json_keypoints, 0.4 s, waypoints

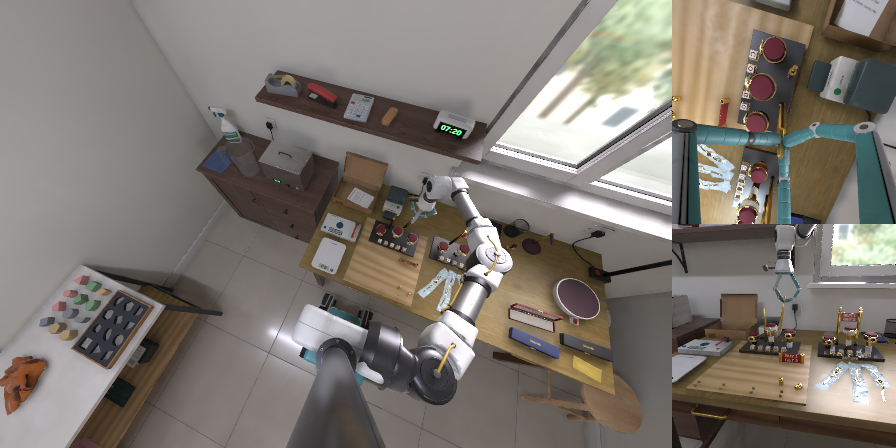R 675 -160 205, -1 1 -100, 97 -26 -1, 3, tips 0 -11 166, 5 3 166, -6 4 168. Base. Camera 35 16 1257, 39 17 -91, 38 -92 0
{"arm": {"points": [676.3, -160.8, 324.6, 664.5, -157.2, 204.7, 686.3, -163.0, 204.5], "thumb": [0.0, -10.8, 166.4], "index": [4.9, 2.6, 165.6], "middle": [-5.8, 3.6, 167.8]}, "base": [0.0, 0.0, 0.000]}

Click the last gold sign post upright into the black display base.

{"arm": {"points": [675.5, -161.0, 286.9, 666.1, -157.9, 166.9, 685.4, -163.1, 166.9], "thumb": [0.0, -7.1, 164.5], "index": [3.2, 2.0, 165.0], "middle": [-0.7, -1.3, 164.5]}, "base": [0.2, -0.3, 0.000]}
